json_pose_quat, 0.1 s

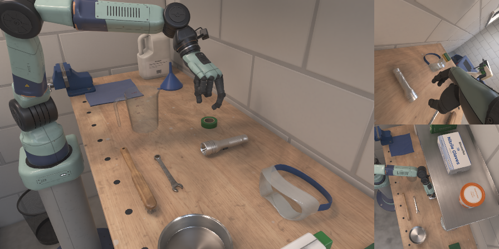R 404 469 187, 6 -9 -99, 92 39 2, 42, tips 14 20 125, 28 76 128, 6 78 127, -10 40 63, -21 39 57. Camera 1003 112 518, -78 38 -51, 45 89 -2
{"arm": {"position": [0.404, 0.469, 0.187], "rotation": [0.048, 0.552, 0.832, -0.019], "gripper": 0.042, "thumb": [0.014, 0.020, 0.125], "index": [0.028, 0.076, 0.128], "middle": [0.006, 0.078, 0.127], "ring": [-0.010, 0.040, 0.063], "little": [-0.021, 0.039, 0.057]}}

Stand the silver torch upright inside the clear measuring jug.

{"arm": {"position": [0.405, 0.452, 0.155], "rotation": [-0.024, 0.598, 0.800, 0.046], "gripper": 0.068, "thumb": [0.014, 0.005, 0.124], "index": [0.025, 0.089, 0.126], "middle": [0.006, 0.088, 0.126], "ring": [-0.010, 0.040, 0.064], "little": [-0.021, 0.039, 0.059]}}
